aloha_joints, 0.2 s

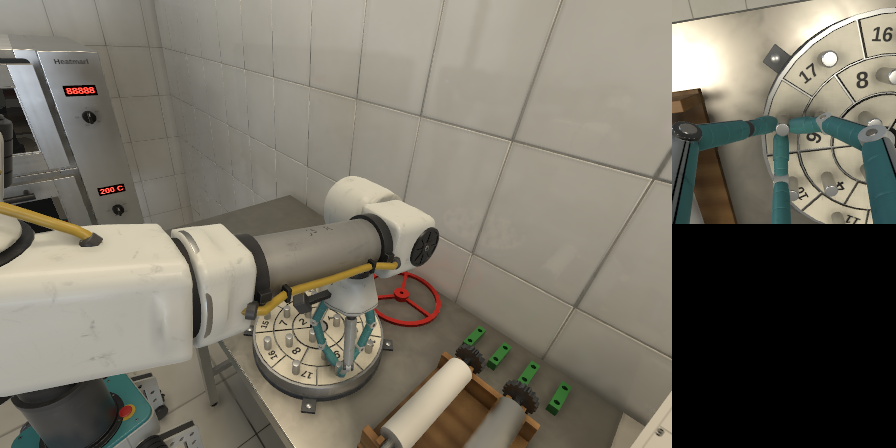R joints 73 104 -82 92 -88 82 127, 309 -637 58, -4 -2 -100, 76 65 -4, 8, tips 0 -13 199, 9 6 199, -8 1 199. Torso joints 370. Base. Camera 6 -819 543, 70 50 -51, 61 -79 7
[1.277, 1.814, -1.428, 1.598, -1.529, 1.433, 2.220, 0.05, 0.000, -0.013, 0.199, 0.009, 0.006, 0.199, -0.008, 0.001, 0.199, 0.370, 0.000, 0.000, 0.000]

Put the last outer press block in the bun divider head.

[1.307, 1.813, -1.438, 1.596, -1.535, 1.452, 2.219, 0.04, 0.000, -0.013, 0.199, 0.009, 0.006, 0.199, -0.008, 0.001, 0.199, 0.370, 0.000, 0.000, 0.000]
